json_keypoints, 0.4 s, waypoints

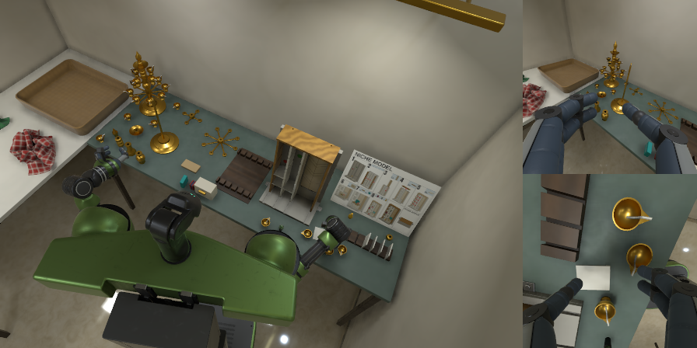R 443 -489 865, 0 0 -100, -100 2 0, 76, tips 0 -47 145, 12 46 146, -12 46 147. L 501 435 1221, 91 25 -35, 26 -96 -1, 34, tips 0 26 145, 12 -25 147, -12 -25 146. Base. Camera -217 -183 2276, 56 2 -83, 14 -99 6
{"right": {"points": [443.8, -488.5, 985.2, 491.4, -489.6, 865.0, 395.2, -487.5, 865.4], "thumb": [0.0, -47.1, 145.4], "index": [11.5, 45.9, 146.3], "middle": [-11.5, 46.4, 146.9]}, "left": {"points": [392.6, 405.6, 1262.9, 508.3, 409.5, 1221.3, 494.2, 461.3, 1221.6], "thumb": [0.0, 25.6, 145.2], "index": [11.5, -25.1, 146.8], "middle": [-11.5, -25.2, 146.5]}, "base": [0.0, 0.0, 0.000]}

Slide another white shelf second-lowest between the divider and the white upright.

{"right": {"points": [479.4, -467.9, 975.2, 527.9, -474.7, 855.3, 431.6, -461.0, 855.0], "thumb": [0.0, -47.5, 145.4], "index": [11.5, 46.8, 146.2], "middle": [-11.5, 47.0, 146.9]}, "left": {"points": [392.4, 405.6, 1263.0, 508.0, 409.4, 1221.4, 494.0, 461.2, 1221.7], "thumb": [0.0, 25.7, 145.1], "index": [11.5, -25.2, 146.7], "middle": [-11.5, -25.3, 146.4]}, "base": [0.0, 0.1, 0.000]}
